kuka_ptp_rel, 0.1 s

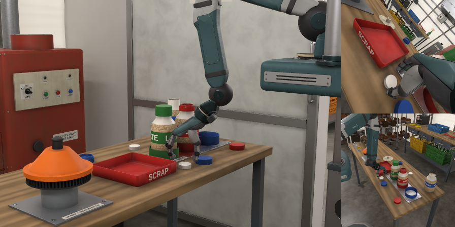R joints -24 60 131 -48 0, 411 172 37, 0 0 -100, 91 41 0, 59, tips 16 10 124, 21 84 125, 4 84 126. Torso joints 801. Camera -489 1267 430, 65 -74 -17, -75 -66 0

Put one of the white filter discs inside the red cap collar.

PTP_REL {A1 0.00, A2 1.04, A3 -0.71, A4 -0.32, A5 0.00}
GRIP(51.9)
SET_thumb({thumb_x 0.1, thumb_y 1.9, thumb_z 0.0})
SET_index({index_x 1.0, index_y -2.6, index_z 0.0})
SET_middle({middle_x 0.0, middle_y -2.6, middle_z 0.0})
